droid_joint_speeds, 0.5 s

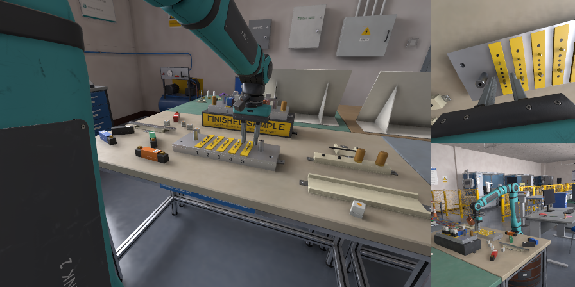R joints 6 0 111 0 69 -6, 636 -62 856, 0 0 -100, 0 100 0, 30. Base. Camera 24 -192 1107, 85 35 -39, 38 -92 1

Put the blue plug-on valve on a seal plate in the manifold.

[-0.28, -0.08, -0.03, -0.01, 0.11, 0.79, 0.73, 0.000, 0.000, 0.000]
